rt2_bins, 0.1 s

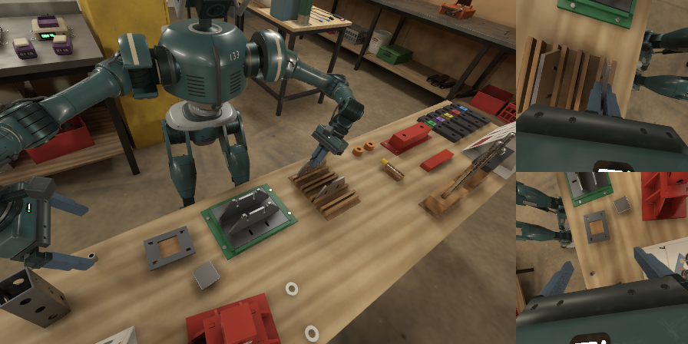R 526 -377 211, -5 48 -87, 100 8 -1, 110. L 383 270 73, 8 -44 -89, -98 -18 0, 6. Base. Camera 851 -211 651, -60 34 -72, 40 91 10

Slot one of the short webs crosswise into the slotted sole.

0 128 128 128 128 128 128 0 131 119 137 128 128 139 255 128 128 128
